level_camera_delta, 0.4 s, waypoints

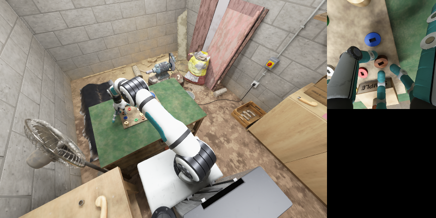R -346 859 591, 0 100 0, -70 0 71, 38, tips 0 -27 146, 113 -37 129, 16 22 146, -16 22 146, -113 -36 129. Base. Camera 894, 0 81 59, 100 0 0

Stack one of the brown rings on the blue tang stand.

R500507499500500500487t500508500i499500501m496493500r505494500l500500500 B500500500
